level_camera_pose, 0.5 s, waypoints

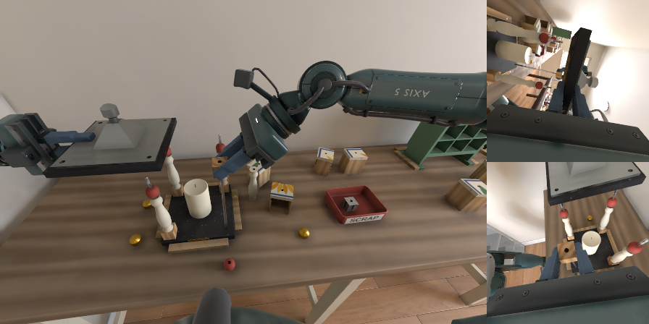R -42 233 276, -74 66 -9, -12 -1 99, 28. L -296 208 315, 99 1 11, 1 -100 0, 16. Base. Head -7 39. Camera 457, 0 63 78, 100 0 0
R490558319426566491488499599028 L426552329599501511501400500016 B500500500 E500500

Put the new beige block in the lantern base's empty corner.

R490592319426566491488499599022 L426552329599500511500400500012 E501500
